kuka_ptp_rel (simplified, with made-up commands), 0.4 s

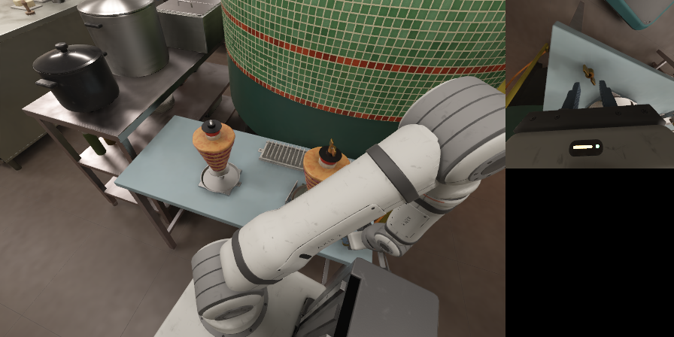R joints 135 42 128 70 23 -152, -173 -349 841, 23 -29 -93, 78 62 0, 36. Torso joints 560. Base. Head -61 50. Camera -40 83 1587, 31 -56 -77, -88 -48 0

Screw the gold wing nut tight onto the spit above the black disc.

PTP_REL {A1 -0.85, A2 4.09, A3 -0.82, A4 9.70, A5 -1.14, A6 -8.13}
